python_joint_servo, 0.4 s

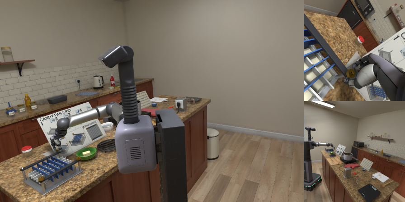R joints 102 75 73 101 -124 -70 70, 525 -379 93, -1 -2 -100, 80 -60 0, 22, tips 13 16 104, 13 63 105, 5 37 62, -8 34 55. Torso joints 825. Base. Camera 26 824 657, -8 -96 -26, -99 10 -8
arm.servo_j([1.776, 1.314, 1.274, 1.762, -2.159, -1.218, 1.221])
arm.gripper.move(0.022)
arm.move_thumb(0.013, 0.016, 0.104)
arm.move_index(0.013, 0.063, 0.105)
arm.move_middle(0.005, 0.037, 0.062)
arm.move_ring(-0.008, 0.034, 0.055)
torso.move(0.825)
base.move(0.000, 0.000, 0.000)

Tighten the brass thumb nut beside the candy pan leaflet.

arm.servo_j([1.795, 1.417, 1.265, 1.620, -1.578, -0.843, 0.024])
arm.move_thumb(0.013, 0.015, 0.104)
arm.move_ring(-0.008, 0.034, 0.054)
